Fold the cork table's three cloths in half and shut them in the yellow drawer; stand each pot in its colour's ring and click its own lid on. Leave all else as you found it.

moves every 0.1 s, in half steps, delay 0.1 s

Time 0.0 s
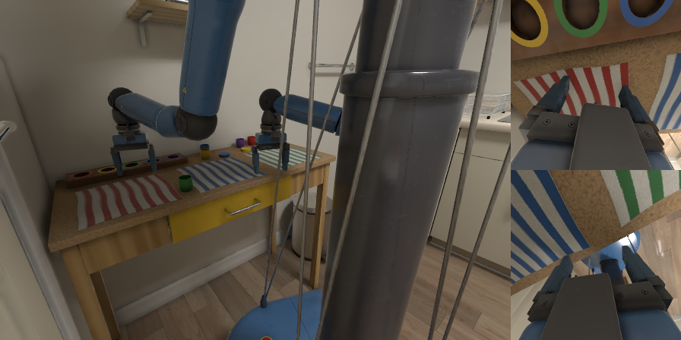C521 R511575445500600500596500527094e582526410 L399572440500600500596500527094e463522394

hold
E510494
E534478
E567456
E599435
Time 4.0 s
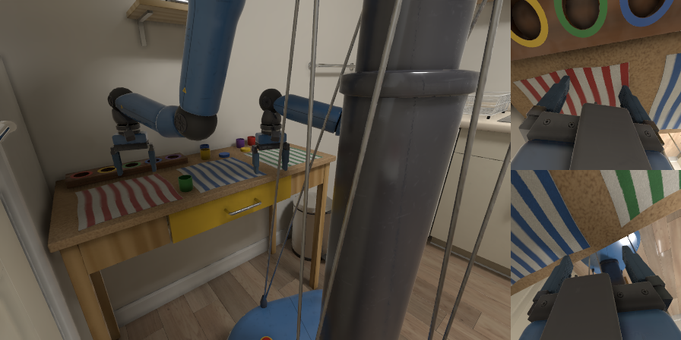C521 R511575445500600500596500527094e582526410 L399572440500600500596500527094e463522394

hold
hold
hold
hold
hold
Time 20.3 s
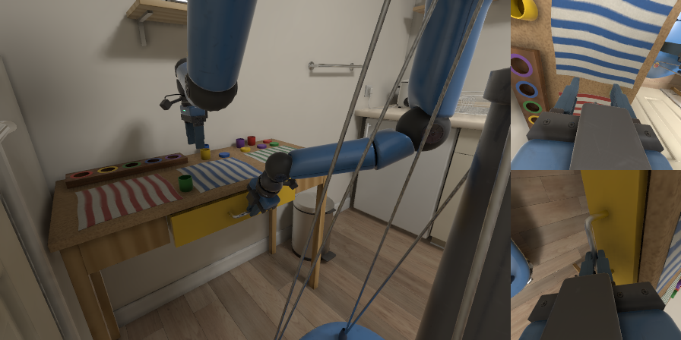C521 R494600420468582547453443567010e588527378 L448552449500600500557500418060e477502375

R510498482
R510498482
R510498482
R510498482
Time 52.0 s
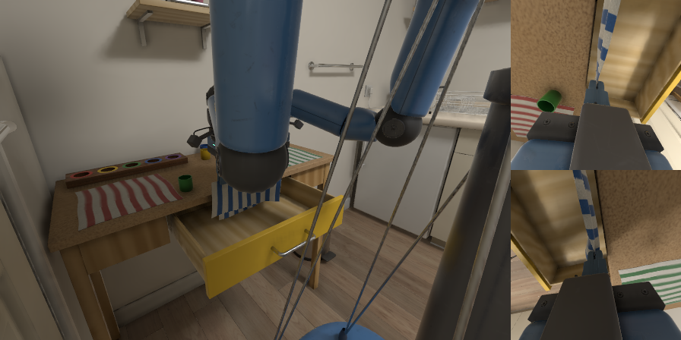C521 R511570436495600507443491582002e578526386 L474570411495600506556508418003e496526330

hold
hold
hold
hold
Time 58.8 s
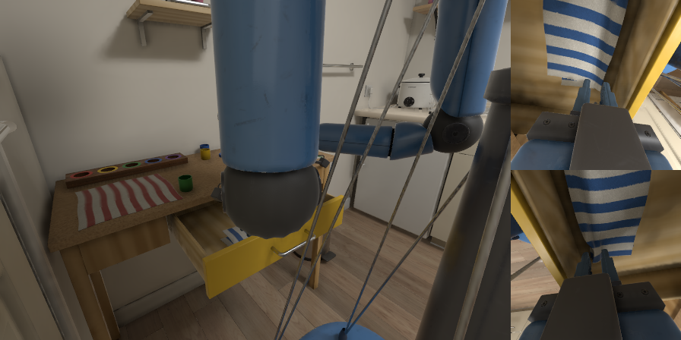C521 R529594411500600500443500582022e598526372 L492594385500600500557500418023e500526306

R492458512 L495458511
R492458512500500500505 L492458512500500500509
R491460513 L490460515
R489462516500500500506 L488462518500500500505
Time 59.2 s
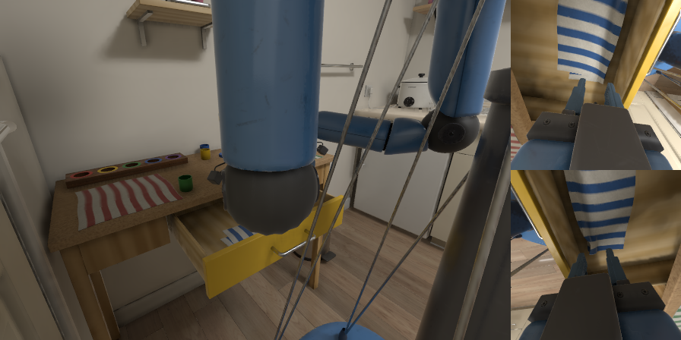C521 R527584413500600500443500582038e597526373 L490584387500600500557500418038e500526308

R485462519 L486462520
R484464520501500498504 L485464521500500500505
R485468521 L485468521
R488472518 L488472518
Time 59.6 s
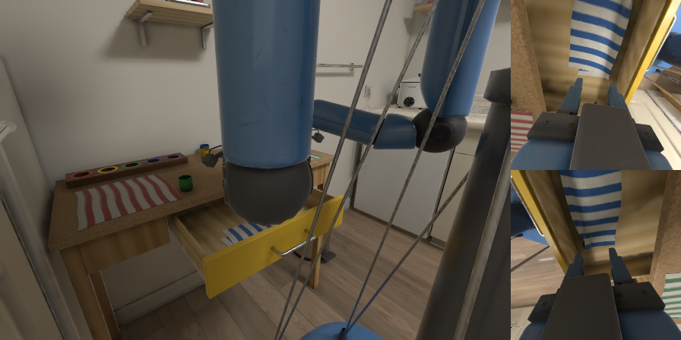C521 R524576417500600500443500582048e592526375 L487576392500600500557500418048e500527313

R490478515 L491478513
R493484510 L494484508
R497492505 L497492505
R499498502500500500503 L499498502
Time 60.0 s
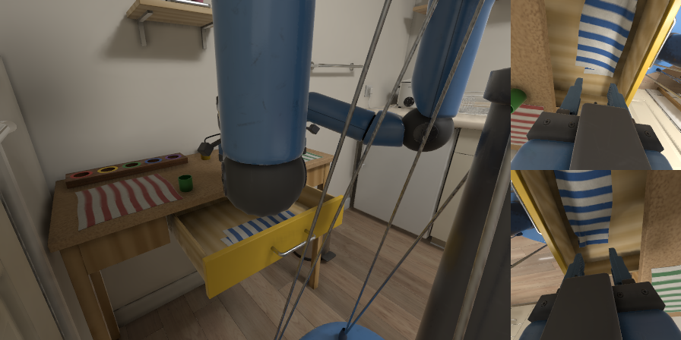C521 R522571420500600500443500582048e588527378 L485571395500600500557500418048e499527317

hold
hold
hold
hold
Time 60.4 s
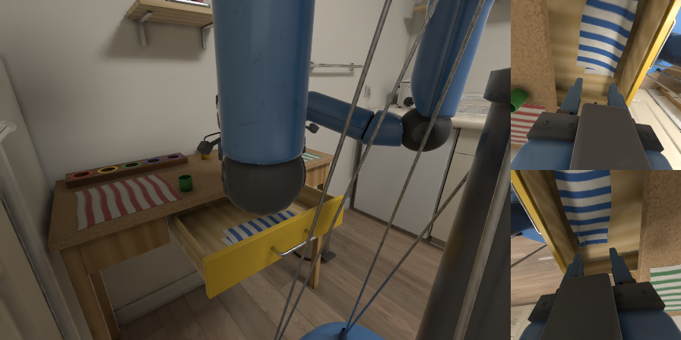C521 R522571421500600500443500582051e588527378 L485571395500600500557500418048e499527318

hold
R501512503500502500492 L499512504500502500494
R498528506500502500477 L498528511500504500480
R498544511499504502500 L498544518500504500500
R497554515499508502466 L496556519500506500467
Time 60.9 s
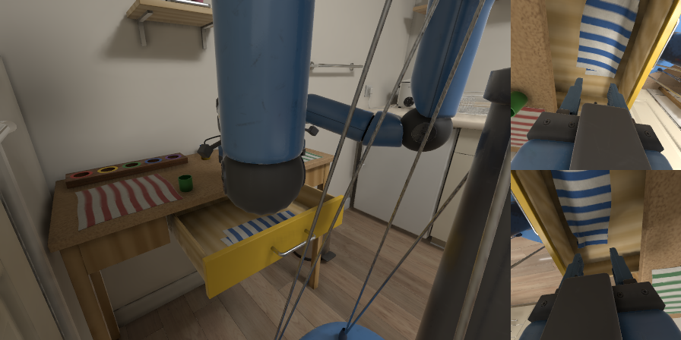C521 R522574421500600500444500583049e588527378 L485574396500600500555500417048e499527318

R497560515500508500500 L496560519500508500500
R498560511500506500500 L498560518500506500500
R500562507 L498562513
R501562503 L500562507
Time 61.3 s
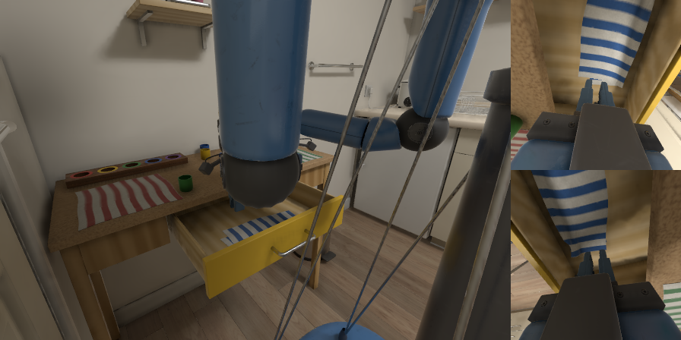C521 R521587424500600499448501586015e587527379 L484587400500600499551499414015e498526322

R502558501 L502558504
R502550501 L503552502
R502540501 L501540503
R500528500 L499526502
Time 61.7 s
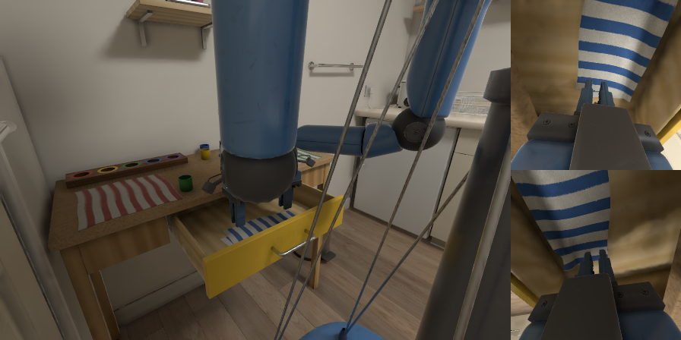C521 R521600425500600499449501586015e586527380 L484600402500600499551499414015e498526325

R500514500 L500512500
hold
L500500500
hold
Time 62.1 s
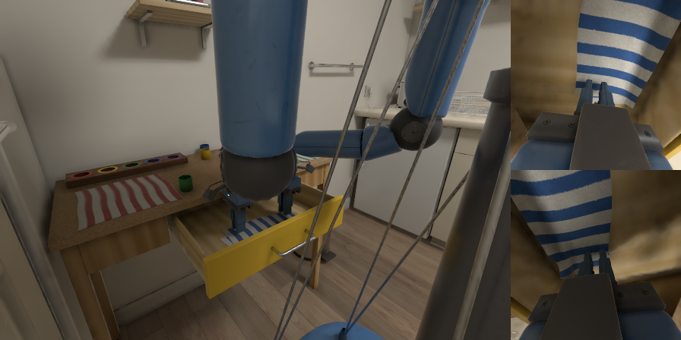C521 R521604425500600499449500586015e585527380 L484604402500600500551500414015e498526325

hold
R500500500 L500500500
R500502500
L500502500
R500502500
R500502500 L500502500
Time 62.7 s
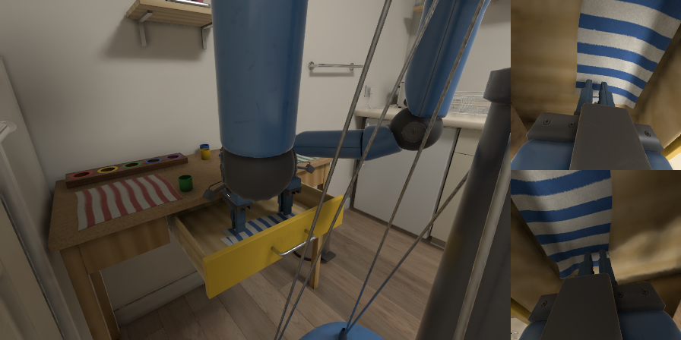C521 R521604425500600500449500586015e585527380 L484604402500600500551500414015e498526326

R500502500
R500502500 L500502500
R500504500 L500502500
L501502498
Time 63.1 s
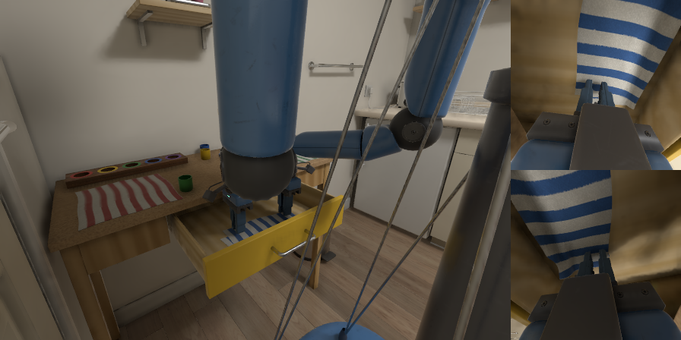C521 R521605425500600500449500586015e585527380 L484605402500600500551500414015e497526326

R501502498 L501502498
hold
hold
R500500500 L500500500
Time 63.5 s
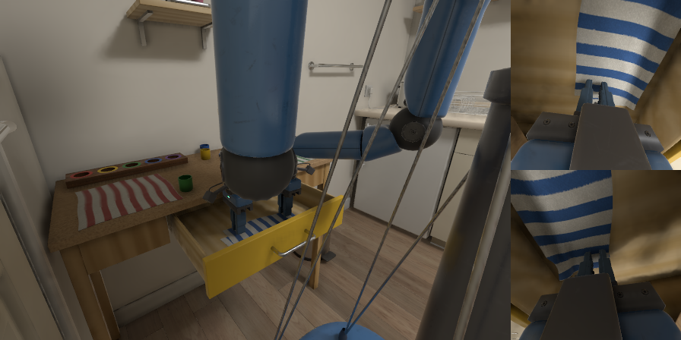C521 R521606425500600500449500586015e585527380 L484605402500600500551500414015e497526326

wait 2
R500500500 L500500500
R500502500 L500502500
L500504500
R500502500 L500504500
R500502500
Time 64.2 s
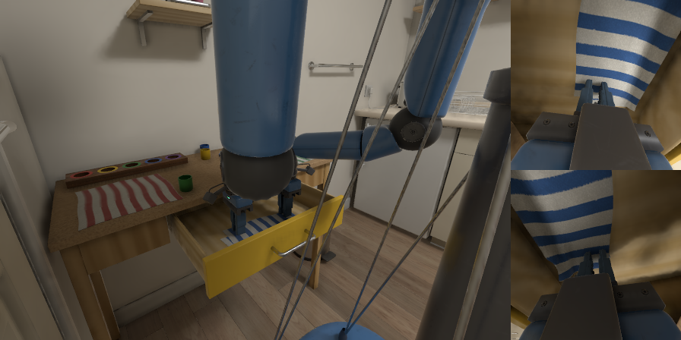C521 R521606425500600500449500586015e585527380 L484606402500600500551500414015e497526326

R500504500 L500502500
L500504500
R500502500
R500502500 L500502500
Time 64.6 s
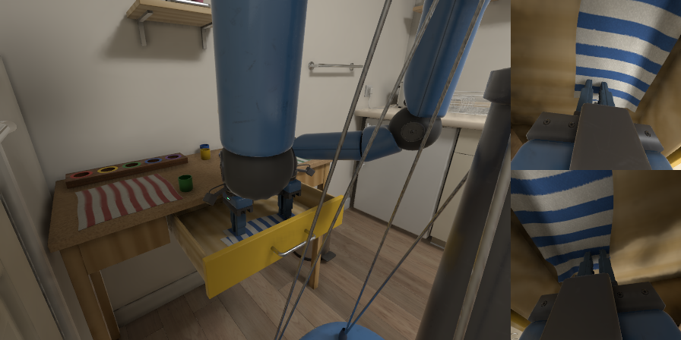C521 R521607425500600500449500586015e584527380 L484607402500600500551500414015e497526326

R500502500 L500502500
R500502500 L500502500
R500502500 L500502500
R500502500
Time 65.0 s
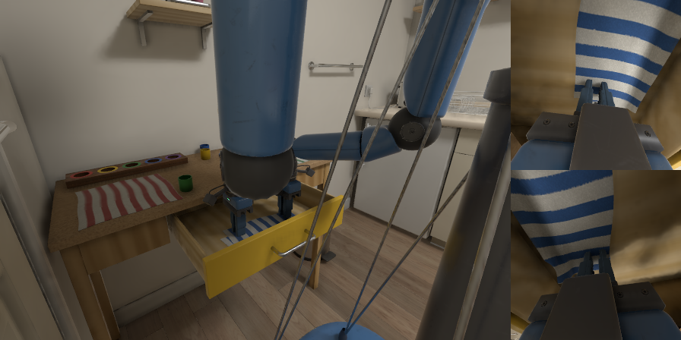C521 R521607425500600500449500586015e584527381 L484607402500600500551500414015e497526326

R500502500
R500502500 L500502500
R500502500
hold
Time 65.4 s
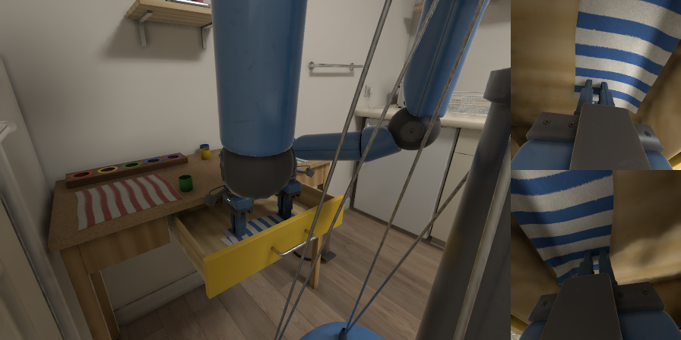C521 R521608425500600500449500586015e584527381 L484608402500600500551500414015e497526327

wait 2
L500502500
hold
L501502498
hold
R498502499500498500500 L501502496
R497502498 L500504493500498500500
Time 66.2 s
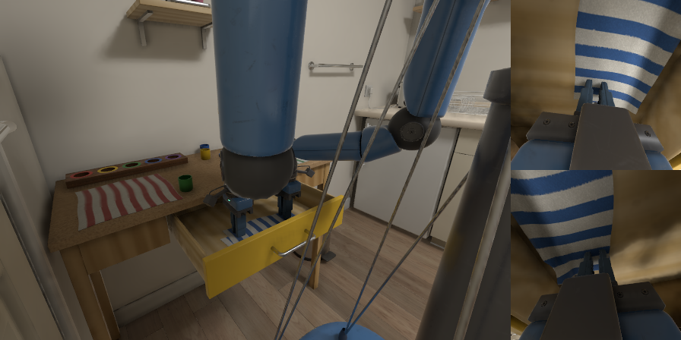C521 R521608425500600500449500586015e584527381 L484608402500600500551500414015e497526327

R496502495500496500500 L500502490500496500500
R496502495500496500500 L500502490500496500500
R495502497500496500500 L500502490500496500500
R495502497498496499500 L500504490500496500500
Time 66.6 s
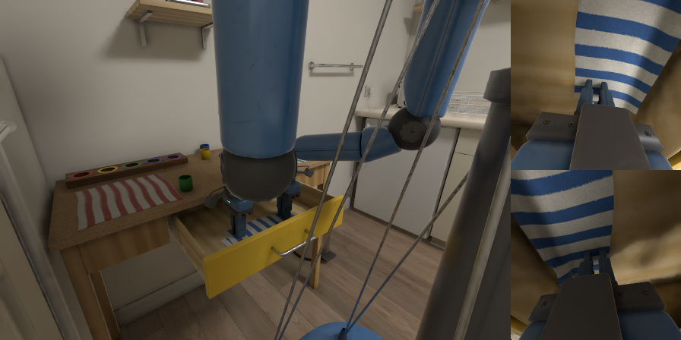C521 R521608424500600500446500584015e584527381 L484608400500600500553500415015e498526325

R495502497498496499500 L500504490500496500500
R495502497500496500500 L498502489500494500500
R496502495500496500500 L498502489
R496502495500496500500 L500504490498496499500
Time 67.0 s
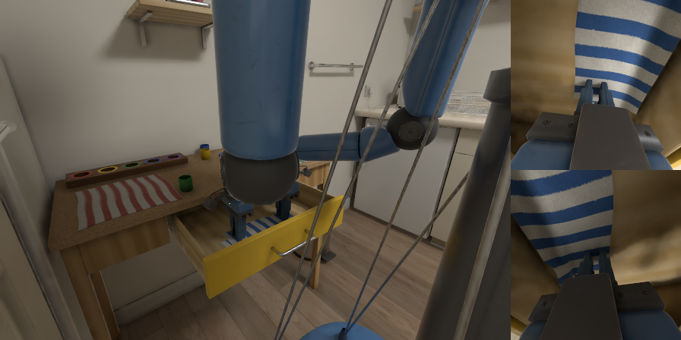C521 R520608424500600500444500583015e583526381 L484608398500600501556500417015e498526323

R495502497499496502500 L500504490498496499500
R495502497499494502500 L500502490500496500500
R495502497 L500502490500496500500
R495502497500496500500 L500504490500496500500
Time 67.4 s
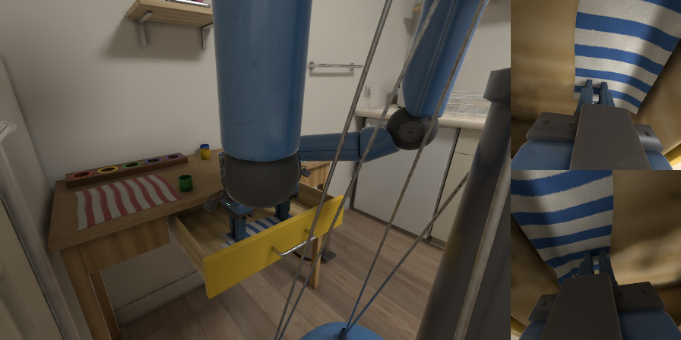C521 R519608423499600500441500581015e583526381 L484608397500600500558500419015e498527321

R496502495498496499500 L498504489500496500500
R496502495498496499500 L498502489499494502500
R498502496500496500500 L500504490
R497502498500496500500 L500504490498496499500
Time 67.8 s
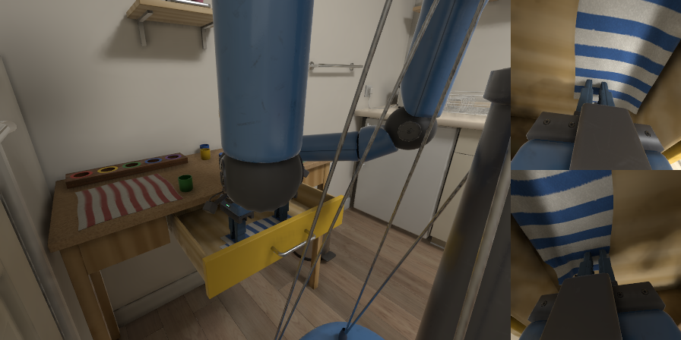C521 R518608422500600500439500579015e583526381 L484608395500600500561501421015e499527319

hold
R499502497
L499504497500500500500
hold
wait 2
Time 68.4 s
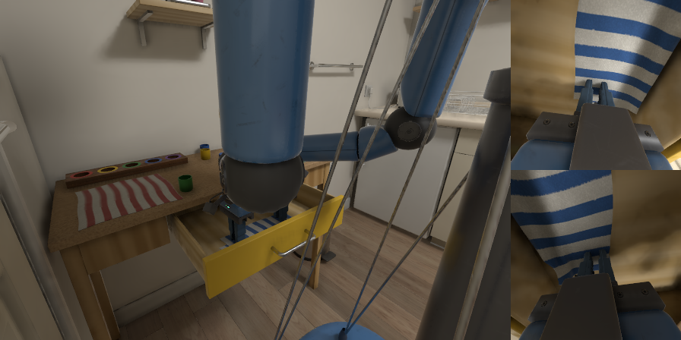C521 R517608422500600500438500578015e582526381 L484608394500600500562500422015e499527319

hold
R500504500 L497504501500502500500
R499502502500502500500 L495504504
R498502503500504500500 L494504508500504500500
R498504503500504500500 L493502510
R498502503500504500500 L493502510500504500500
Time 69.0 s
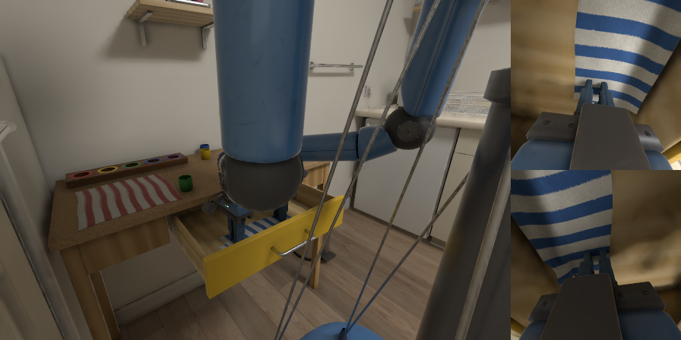C521 R517608423500600500439500579015e582526382 L483608395500600500561500421016e498527320

R497502505500504500500 L494504508500504500500
R497502505500504500500 L494502508500504500500
R498502503500504500500 L493502507500504500500
R498502503500504500500 L492502509500504500500
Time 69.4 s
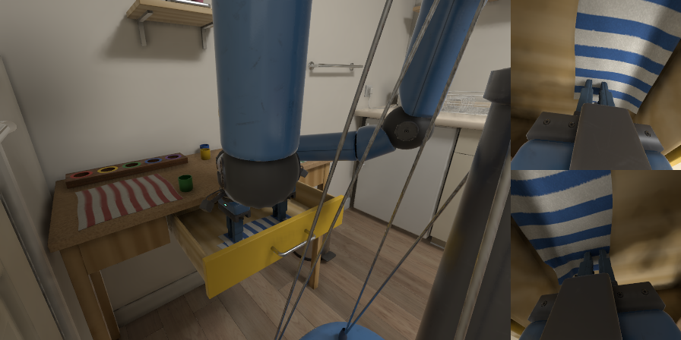C521 R517608423500600500441500581015e581526382 L482608397500600500558500419016e498527322

R497502505 L494502508
R498502503500502500500 L497502505
hold
L499502502
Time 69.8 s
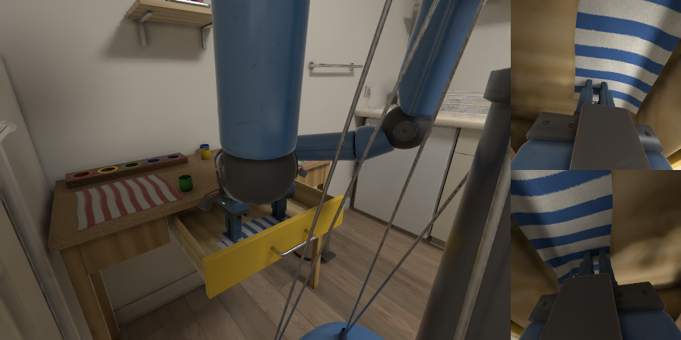C521 R516608424500600500443500582015e581526382 L481608398500600500557500418016e498526323

hold
R500500500
R500492500 L500498500
R500480500 L500492500
R500464500 L500486500
R500456500500500500505 L499482502502502501497
